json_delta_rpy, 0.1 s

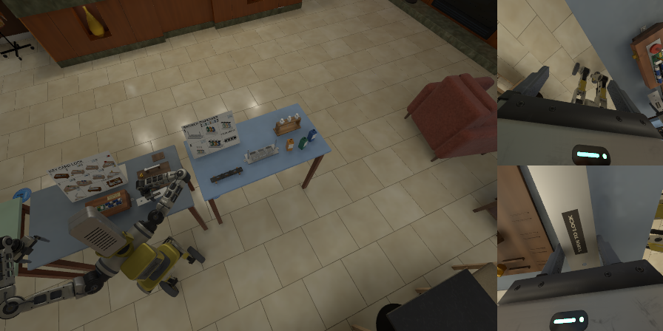R 310 -305 56, 0 0 -100, -90 44 0, 58. L 400 300 335, 0 0 -100, 20 -98 0, 110. Base. Camera -641 -262 1642, 30 -38 -87, -79 -61 -1

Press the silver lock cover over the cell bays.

{"right": {"grip": 0.43}}
